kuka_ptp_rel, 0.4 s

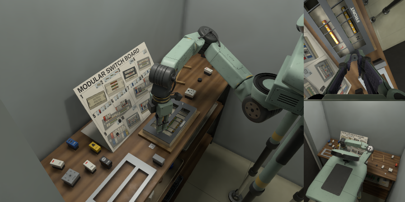R joints 25 109 -75 119 -66 93 -143, 530 248 892, -1 0 -100, -87 49 0, 16. Torso joints 561. Base. Camera 235 741 1566, 41 -60 -69, -82 -57 1

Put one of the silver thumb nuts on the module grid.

PTP_REL {A1 -1.43, A2 0.45, A3 -2.11, A4 -0.74, A5 -0.66, A6 -1.30, A7 -0.57}
GRIP(8.4)
